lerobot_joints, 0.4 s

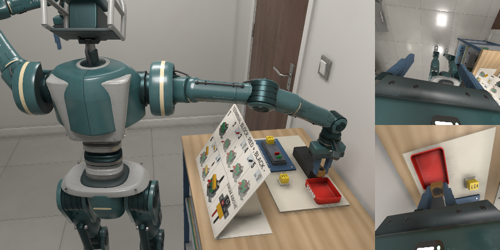R joints 69 116 -114 56 -53 62 -80, 8 -776 99, 1 1 -100, -14 99 0, 27. L joints 142 42 -110 104 -50 97 -122, 376 179 433, 0 0 -100, 0 -100 0, 110. Torso joints 487. Base. Camera -951 -313 887, 85 2 -53, 2 -100 0
{"right_j1.pos": 68.6, "right_j2.pos": 116.0, "right_j3.pos": -114.1, "right_j4.pos": 55.6, "right_j5.pos": -53.5, "right_j6.pos": 62.0, "right_j7.pos": -80.3, "right_grip.pos": 24, "left_j1.pos": 142.1, "left_j2.pos": 41.7, "left_j3.pos": -110.5, "left_j4.pos": 104.0, "left_j5.pos": -50.0, "left_j6.pos": 97.2, "left_j7.pos": -122.2, "left_grip.pos": 100, "t1.pos": 486.7, "forward.pos": 0.0, "left.pos": 0.0, "turn_left.pos": 0.0}

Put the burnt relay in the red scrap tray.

{"right_j1.pos": 76.4, "right_j2.pos": 112.8, "right_j3.pos": -124.8, "right_j4.pos": 46.6, "right_j5.pos": -49.4, "right_j6.pos": 61.9, "right_j7.pos": -86.9, "right_grip.pos": 0, "left_j1.pos": 142.1, "left_j2.pos": 41.7, "left_j3.pos": -110.5, "left_j4.pos": 104.0, "left_j5.pos": -50.0, "left_j6.pos": 97.2, "left_j7.pos": -122.2, "left_grip.pos": 100, "t1.pos": 486.8, "forward.pos": 0.0, "left.pos": 0.1, "turn_left.pos": 0.0}
